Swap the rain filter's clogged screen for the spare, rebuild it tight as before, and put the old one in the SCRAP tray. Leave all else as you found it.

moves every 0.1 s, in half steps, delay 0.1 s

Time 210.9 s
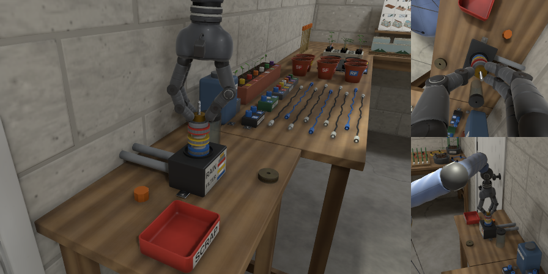C525 R498557402495600500400495499022t500477676i515521677m485522678e597448452

R498496501502402499500t500495500
R497496499502404499500m500503500e503482489
R499498498500404500500i500502501
R499496498500406500500e500478484
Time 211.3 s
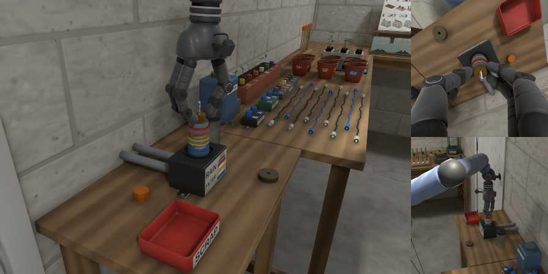C525 R498557403497600497426496433031t500472676i515525677m485526678e598443449

R497498499502410499500
R496496498503416501500
R497498495501414502500e492494491
R499498498500408500500
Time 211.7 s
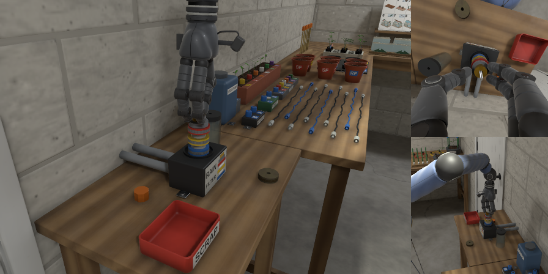C525 R497557403499600496483496402032t500472676i515527678m485527678e597439445

R496498498502404499500
R497496495503404501500e488472468
R496496493503404501500
R499496494502402499500e490470464
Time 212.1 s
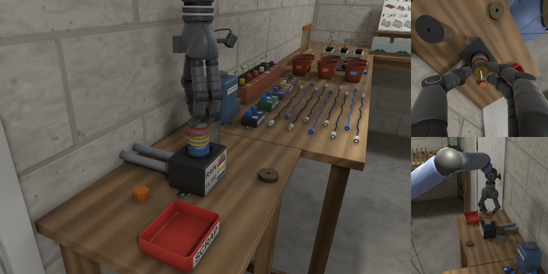C525 R497557403502600497552496415032t500472676i515527678m485527678e595433439

R499498494502400499500
R499498494500400500500e493468460
R499498494500400500500
R500496496503398501500
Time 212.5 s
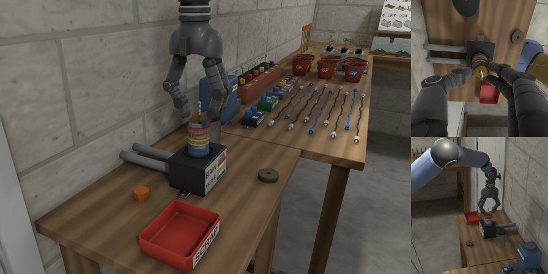C525 R496557402504600499596496473032t500472676i515527678m485527678e594426430

R501498495503396501500e495468456
R503498493500394500500
R503498493500394500500e500468458
R503498493502394499500
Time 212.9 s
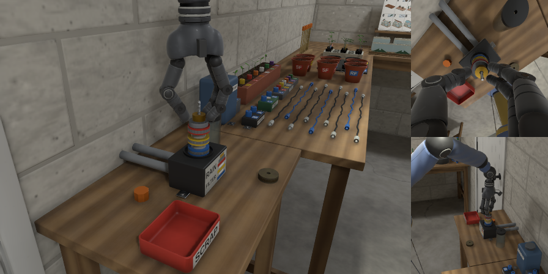C525 R497557402503600502587496549032t500472676i515527678m485527678e594418420

R504496495503396501500
R502496496501396502500
R503496498500394500500e505474462
R504498500502394499500
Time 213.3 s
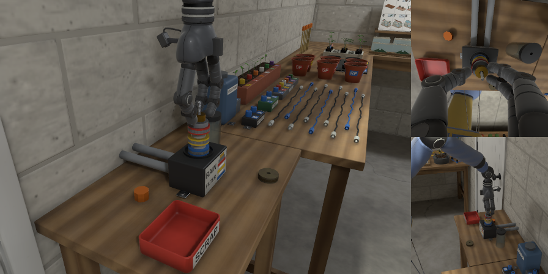C525 R497557401501600504526496597032t500472676i515527678m485527678e595411411

R503496498502396499500
R503496498500398500500
R503498498500408500500e503484470
R502498499500444500500
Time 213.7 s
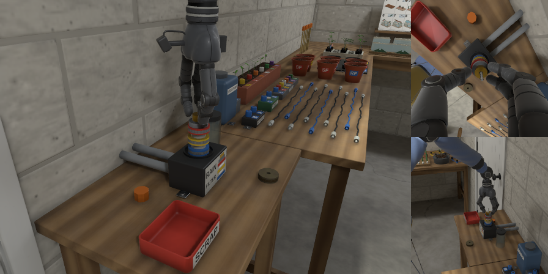C525 R498557402498600503451496587032t500472676i515527678m485527678e597406403

hold
hold
hold
R501498497501502502500t500504500i500495500m500495500e497506514
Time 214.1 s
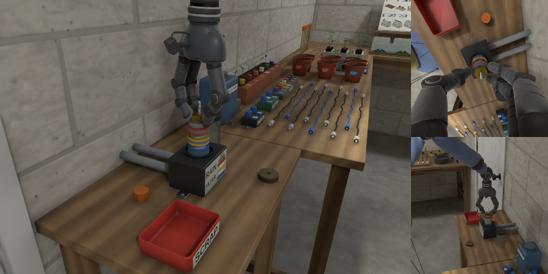C525 R498557402497600503438496578032t500472676i515527678m485527678e597406402

R501498497501506502500t500511500i500488500m500488500e498512524
R501498497500512500500t500511500i500488500e498520536
R501498497500524500500t500499500i500500499m500500499e497526541
R500498496500554500500t500499498i500500498m500500498e495538561
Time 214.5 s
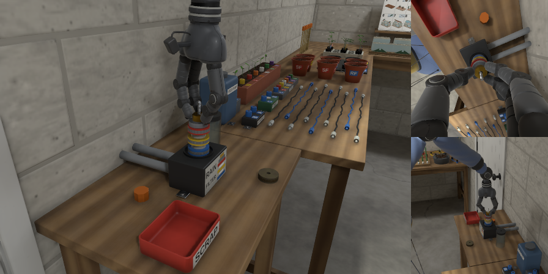C525 R498557402497600503443496582018t500479677i515519679m485520679e598408408

R497498495500586500500t500503497i500498497m500498497
R498498497499600498500t500506497i500496498m500496498
R497498495499604498500i500496499m500496499
R497498495500606500500
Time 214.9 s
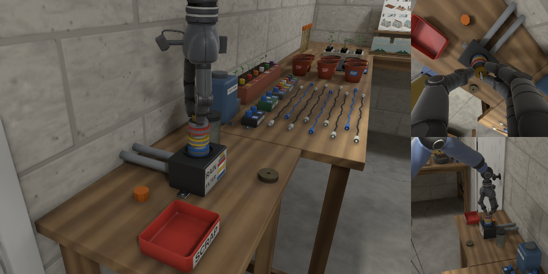C525 R498557402500600504503496600018t500479675i515520677m485520677e595416419

R498498497500604500500t500505499i500495499m500495499
R499498498498604501500e488534535
R499498498500606500500i500494498
R499498498500606500500m500495499
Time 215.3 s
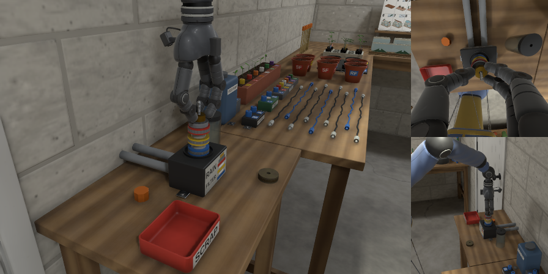C525 R497557402502600502573497568018t500479675i515519677m485520677e594423427

R499498498498604501500t500506498
R499498498498602501500e495538535
R499500498499600498500
R499498498499600498500
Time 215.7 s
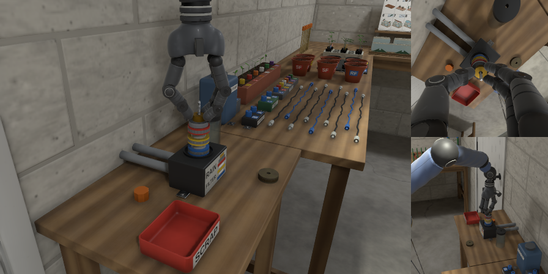C525 R497557403503600500600497497017t500479675i515519677m485519677e594431435

R499498498500600500500e500540539
R502500499500598500500
R502498499500596500500e505526527
R502498499498590501500e507516519
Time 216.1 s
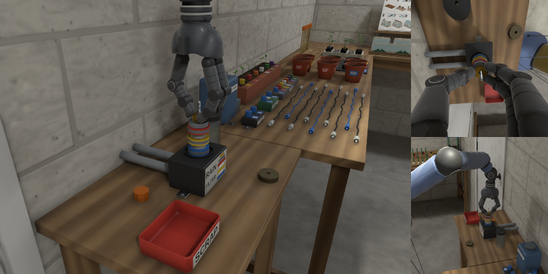C525 R497557403503600497565496424017t500479675i515519677m485519677e595438443

R501498497498586501500
R502498499500586500500e505528525
R502498499500590500500
R501498497500594500500e504530526
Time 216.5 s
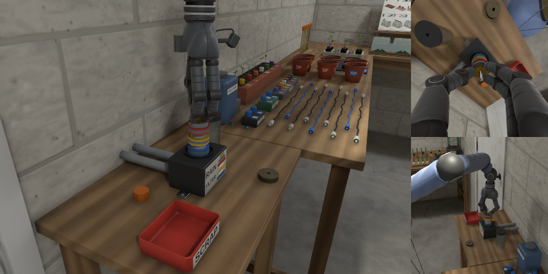C525 R498557403500600496513496401017t500480675i515519677m485519677e596443447

R502498496498596501500
R502498496498596501500e503530524
R502498496498596501500
R502498496500596500500e499524514
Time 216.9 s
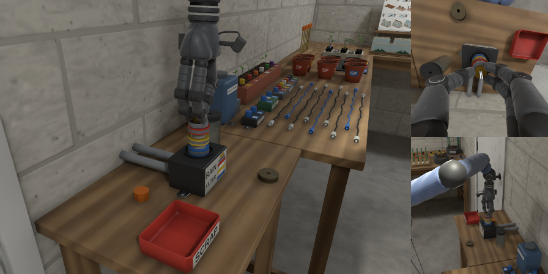C525 R498557403497600497445496417017t500480675i515519677m485519677e597448452

R502498496499594498500
R501498495500592500500e494522510
R501498495498592501500
R501498495498594501500e493518509
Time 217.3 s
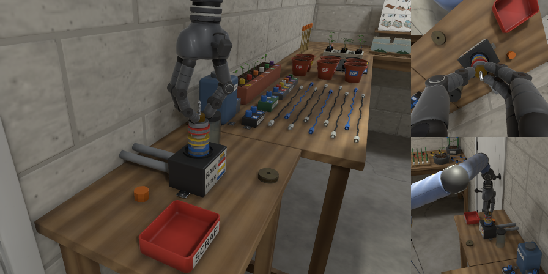C525 R498557403496600499404496472017t500480675i515519677m485519677e597453455

R500498496500596500500
R501498495500588500500
R500498496500552500500
R501498497500518500500
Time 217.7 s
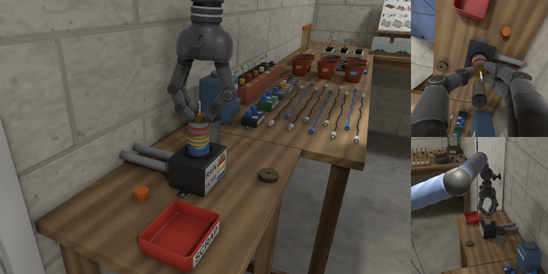C525 R498557402496600501407496537017t500480675i515519677m485520677e594456455

hold
Rt500504499i500495499
R501498497500496500500t500503499i500496499m500497499e502492496
R502498499500486500500t500501500i500499500m500499500e507474489
